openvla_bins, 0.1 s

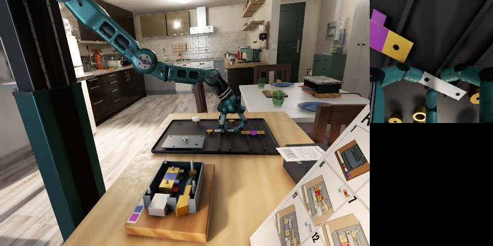R 191 38 905, 7 94 33, -98 1 18, 33, tips 0 -25 137, 21 12 137, -22 13 137. Base. Camera 1154, -7 -94 -33

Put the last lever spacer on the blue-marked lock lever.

128 128 128 128 128 128 44 128 128 128 127 127 128 129 127 128 128 128 128
